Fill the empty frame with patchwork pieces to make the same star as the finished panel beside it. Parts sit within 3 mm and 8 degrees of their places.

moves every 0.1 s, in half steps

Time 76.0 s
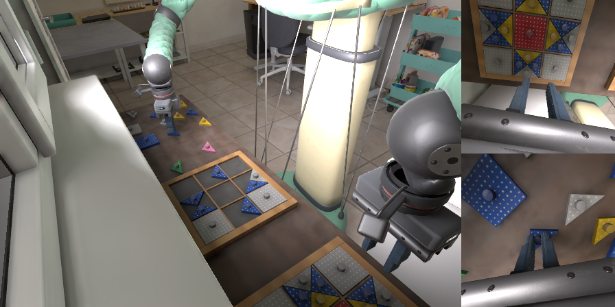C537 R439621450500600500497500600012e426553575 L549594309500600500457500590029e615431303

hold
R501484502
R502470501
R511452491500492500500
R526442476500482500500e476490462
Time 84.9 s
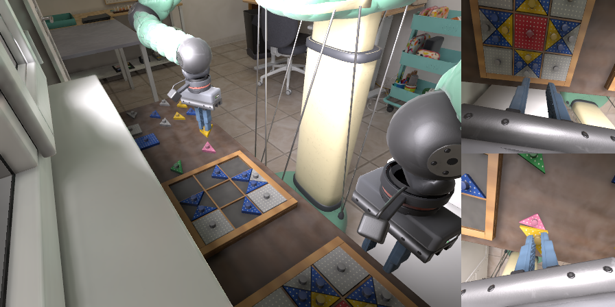C537 R473606422500600501417500555011e413546536 L549594309500600500457500590029e615431303

R525500378500568500500e558558390
R525506378500568500500e565556392
R523512380498568501500e571552394
R523518388498564501500e570546404
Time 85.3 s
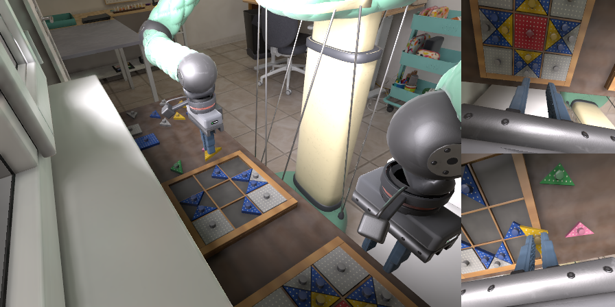C537 R477608397501600501452499588011e426557514 L549594309500600500457500590029e615431303

R519520399498556501500
R516520425498542501500
R509516457498526501500
R503510482498514501500
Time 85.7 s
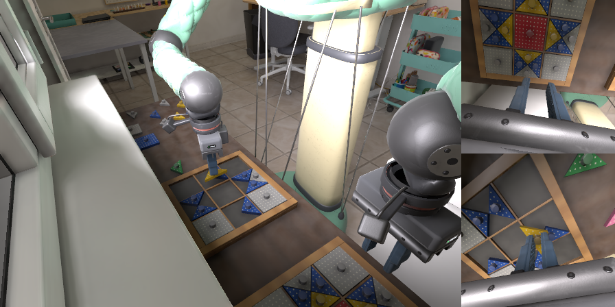C537 R480612382501600500478500598011e436564502 L549594309500600500457500590029e615431303

hold
hold
R499498502
hold
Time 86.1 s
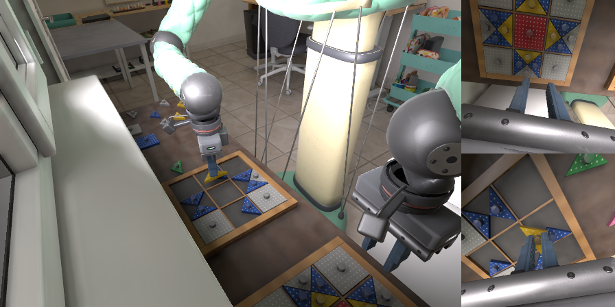C537 R480613382500600500479500598011e437564501 L549594309500600500457500590029e615431303

hold
R501508502
R501518502
R501520502
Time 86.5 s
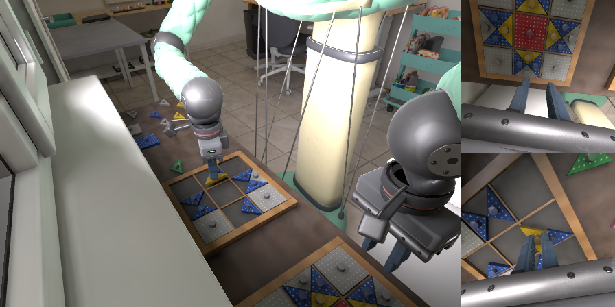C537 R480615382500600500479500598011e438565501 L549594309500600500457500590029e615431303

R501516502500500500500
R502510501
R502506501
R502502501
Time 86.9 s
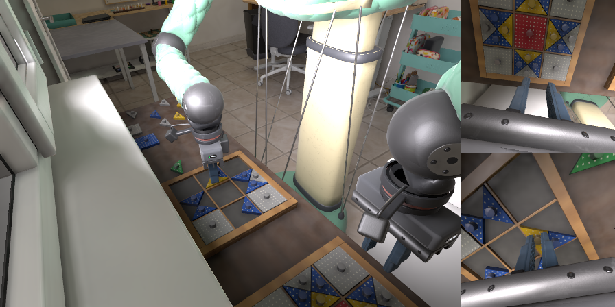C537 R480618382500600500479500598011e439566501 L549594309500600500457500590029e615431303

R501502502
hold
hold
R501496502
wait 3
R499498502500500500510
R499498502500500500508
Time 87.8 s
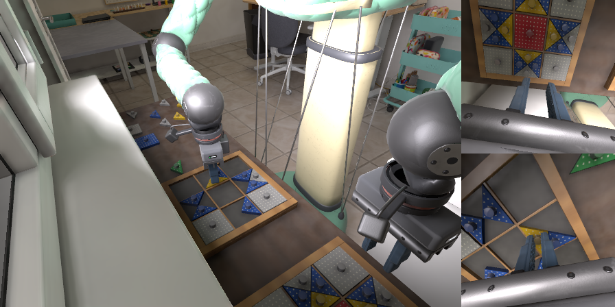C537 R480618382500600500479500598011e439566501 L549594309500600500457500590029e615431303

hold
R502498501
hold
R501496502
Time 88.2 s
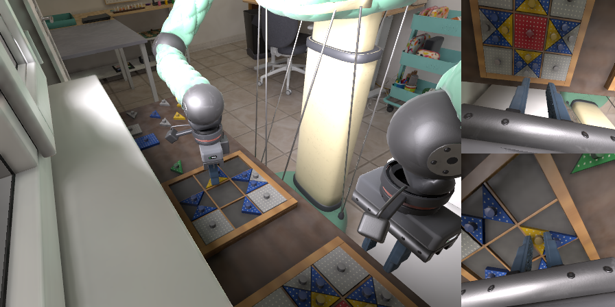C537 R480618382500600500479500598019e439566501 L549594309500600500457500590029e615431303

R501492504
R501486502
R494476505499498502500
R482466511498496506500
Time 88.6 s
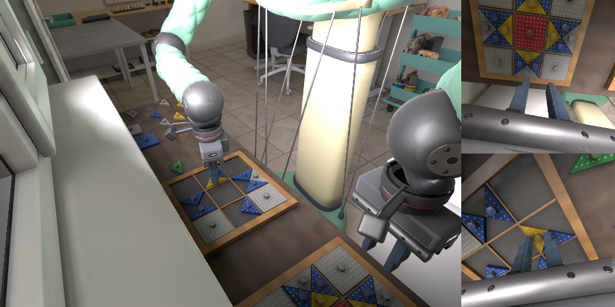C537 R480617382500600500479500598019e438565501 L549594309500600500457500590029e615431303

R460462524497494512509
R427464541495492517500e446464534
R400470556493488525500e432454555
R383478564491484531500e428450568
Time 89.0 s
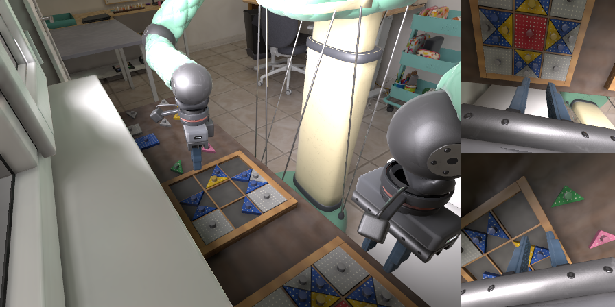C537 R466609389487599496473500596028e428558510 L549594309500600500457500590029e615431303

R380486567488482532500e433452578
R376490568488484532500e439450586
R374496565487484531500e447450589
R372504560487484530500e454452591
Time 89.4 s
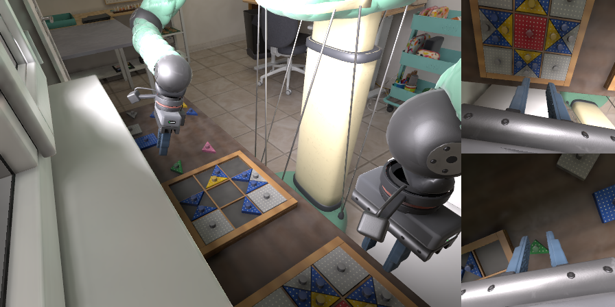C537 R440608403466593485461500592028e415548530 L549594309500600500457500590029e615431303

R367512557487484530500e465456592
R360518550485484529500e472460588
R369522543486484527500e482468576
R400522529488488519500e490480549
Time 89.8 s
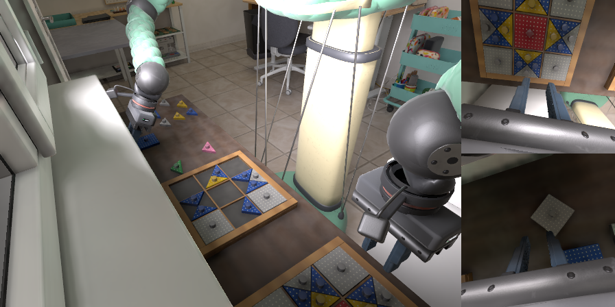C537 R412612414450582472450500587028e409539549 L549594309500600500457500590029e615431303

R428516516492492514500e496488526
R465508506e498496506
R487502502
hold
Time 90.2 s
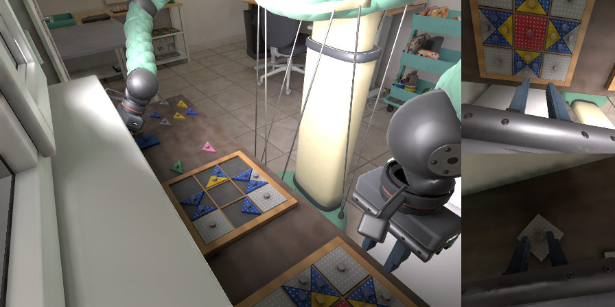C537 R402614416447578467447500585028e408538553 L549594309500600500457500590029e615431303

hold
R501498502
hold
R499502502498500499500
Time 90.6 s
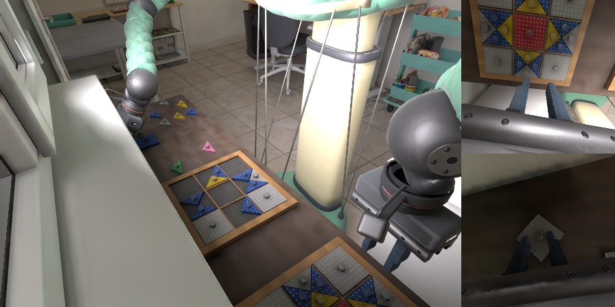C537 R401615416447578467447499585028e408538554 L549594309500600500457500590029e615431303

R494510500
R490516497
R489518495
R491518495
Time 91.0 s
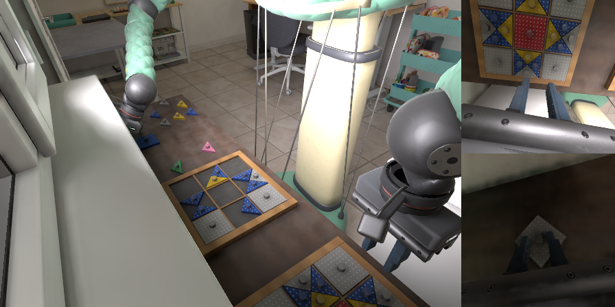C537 R400618415447578467447500585028e409539553 L549594309500600500457500590029e615431303

R492512498
R496504499
hold
hold
R501498502500500500472
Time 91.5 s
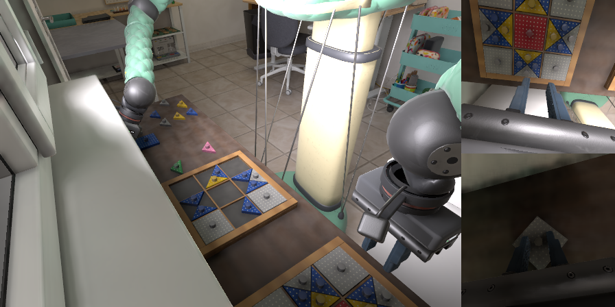C537 R398620414447578467447500585028e409540552 L549594309500600500457500590029e615431303

hold
hold
hold
hold
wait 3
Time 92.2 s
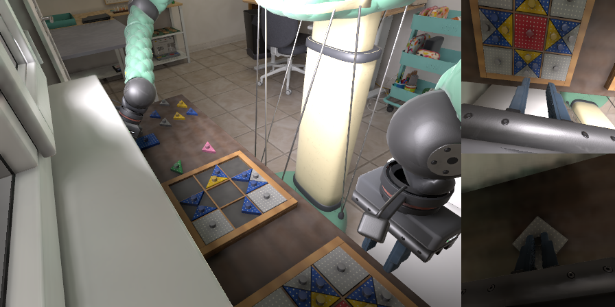C537 R398620414447578467447500585012e409540552 L549594309500600500457500590029e615431303

R512484508e495494496
R528468517e495492503
R556450521500504500500e500498506
R582442520500510500500e506510493
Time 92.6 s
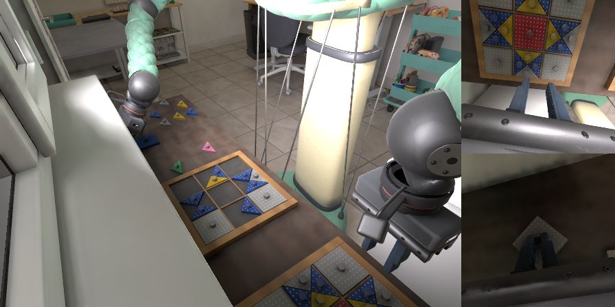C537 R404614416447578467448500585012e409539554 L549594309500600500457500590029e615431303

R599446496499518502500e515530456
R610454468500526500500e526548418
R604470439500532500500e539560382
R591484425500534500500e550562367
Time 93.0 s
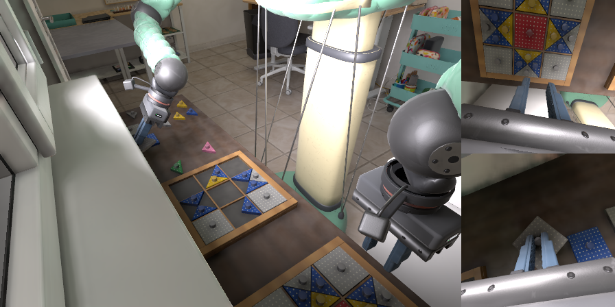C537 R425605410442578477463500593012e414547540 L549594309500600500457500590029e615431303

R590494420500534500500e562562362
R586496421500534500500e569556364
R588502422500534500500e580552363
R590510422500534500500e587546367
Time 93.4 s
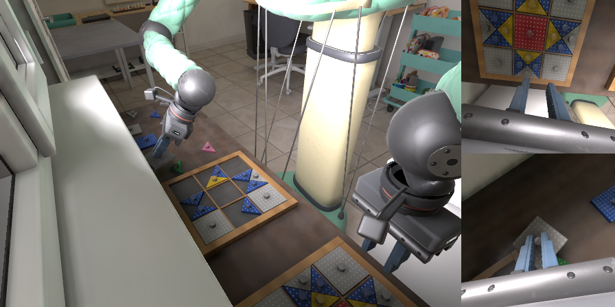C537 R443606393438578492488500599012e427559513 L549594309500600500457500590029e615431303

R587516425500532500500e593540377
R574520432500528500500e587532394
R556520450498522499500e569522420
R533516472498512499500
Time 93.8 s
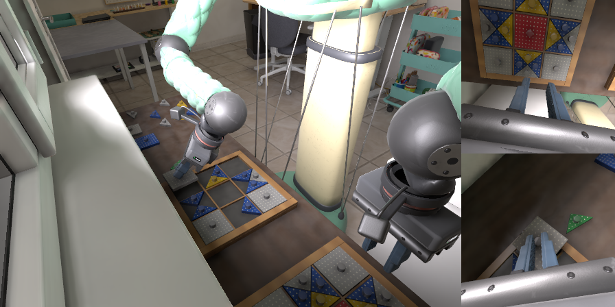C537 R459610378438578506509500600012e444566492 L549594309500600500457500590029e615431303

R514508489
R504504499500502500500
hold
hold
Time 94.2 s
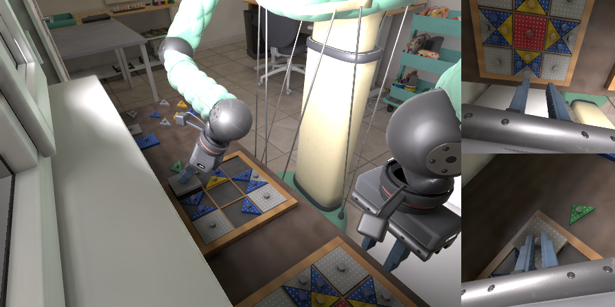C537 R461612377438578507511500599012e447567490 L549594309500600500457500590029e615431303

hold
R502506501
R501516502
R501520502
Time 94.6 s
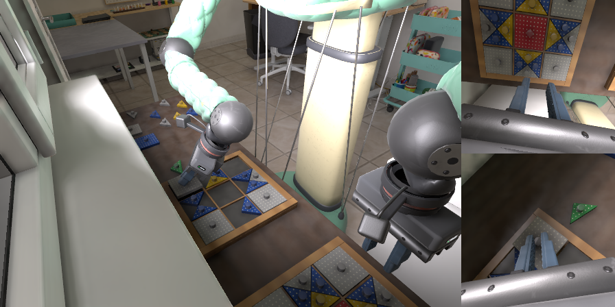C537 R461614376438578507511500599012e448568490 L549594309500600500457500590029e615431303

R499516504
R501512502
R501508502
hold
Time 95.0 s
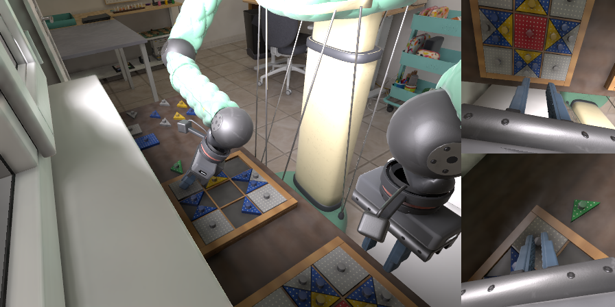C537 R461617377438578507511500599012e449569490 L549594309500600500457500590029e615431303

hold
hold
hold
R501498502498498499510
R501498502498498499508
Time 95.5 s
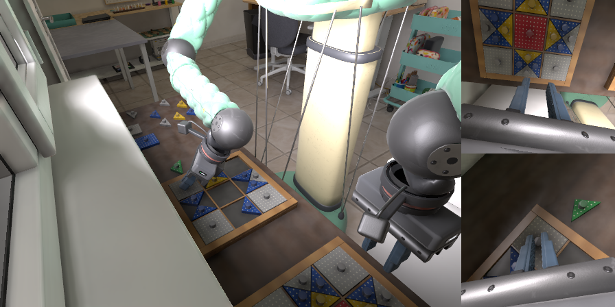C537 R461617377438578507511500599012e449569490 L549594309500600500457500590029e615431303

R501498502498500499500
hold
hold
R499496502
R499490502
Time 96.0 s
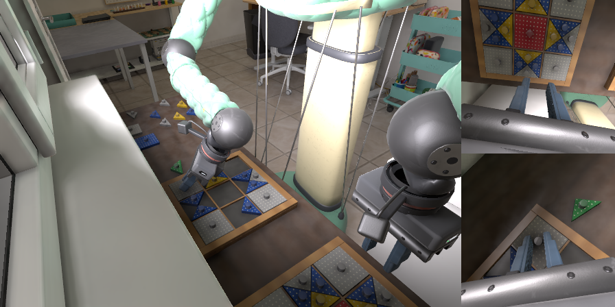C537 R461617377438578507511500599020e449569491 L549594309500600500457500590029e615431303

R501482502
R500474508501496498500
R494466519499488496500e471484514
R481460542500474492508e442478548
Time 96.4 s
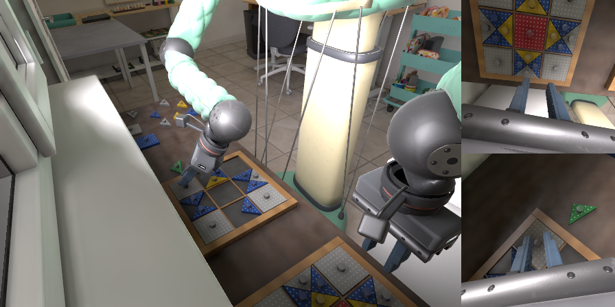C537 R460613378439579504507500600020e445568493 L549594309500600500457500590029e615431303

R472464567500458485500e422472588
R465476590502444480500e408466621
R461484603504436478500e405452639
R461492610509434478500e410440642
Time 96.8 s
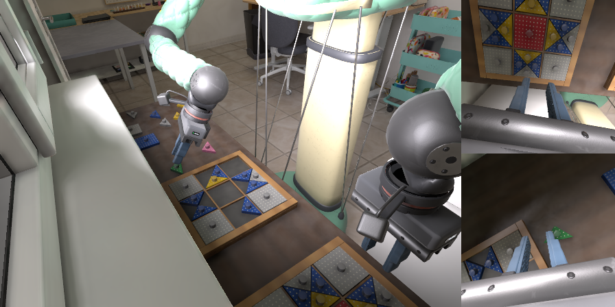C537 R454607395452586485470500595028e427560518 L549594309500600500457500590029e615431303

R461494611513432479500e417426640
R460498613514430479500e423416636
R462500614516430480500e434410626
R459502617520430481500e441406616
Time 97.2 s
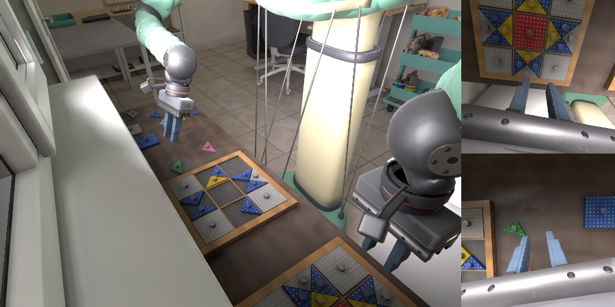C537 R446607418476594475428500569028e411543548 L549594309500600500457500590029e615431303

R461504620521430485500e452404600
R457508623522430488500e459406590
R457512623524430490500e469412576
R456520622525432493500e476420562
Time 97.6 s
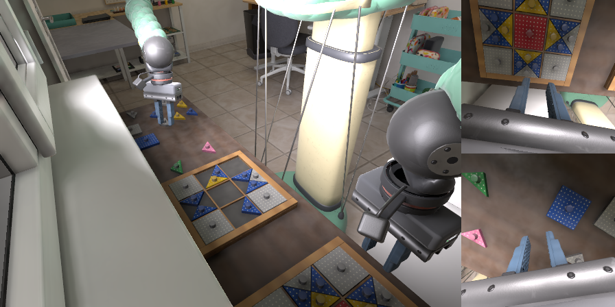C537 R439608440493598481405499532028e403524569 L549594309500600500457500590029e615431303

R457526619526434497500
R462528601523442499500
R469526576516456501500
R481518551510474501500
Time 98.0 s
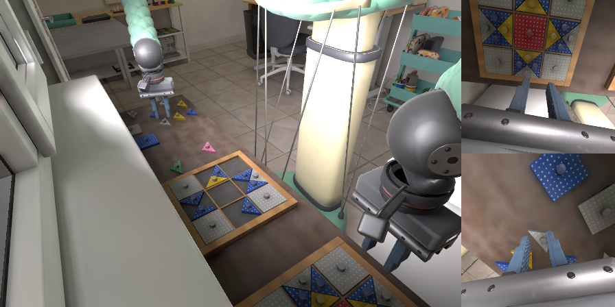C537 R430614463500600497401500485028e401513579 L549594309500600500457500590029e615431303

R493510525506488502500
R498504508
R499500502
hold
